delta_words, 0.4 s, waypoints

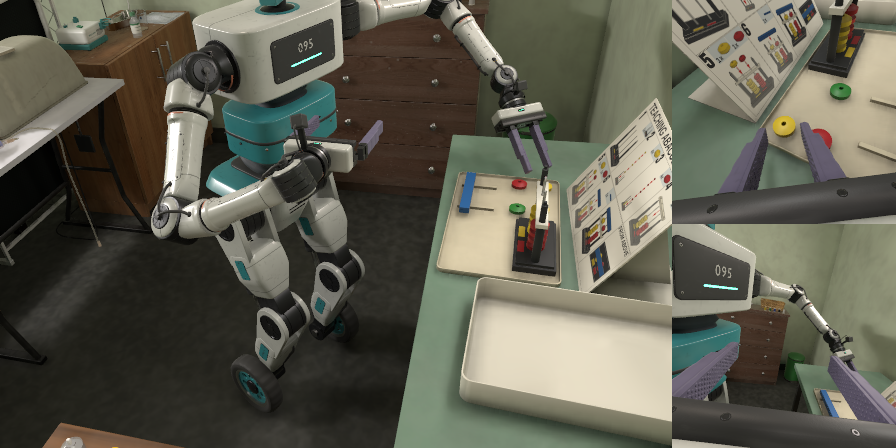R -10 535 1094, 35 7 93, 94 -3 -35, 128. L 479 791 1321, 23 63 -74, -95 0 -30, 47. Base. Camera 1645, -3 58 81, 100 6 0

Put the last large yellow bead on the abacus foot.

R right 0 L right 11 down 28 near 35 tipaway 0 B500500500
